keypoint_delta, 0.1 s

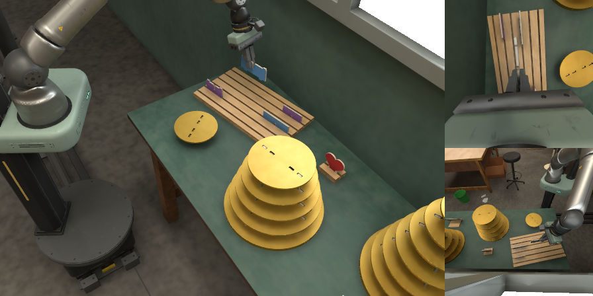R 99 858 1117, 23 94 -24, -72 0 -69, 4. Base. Camera 1054, 0 76 65, 100 0 0

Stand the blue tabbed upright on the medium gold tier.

R506478452497501496503501502 B500500500
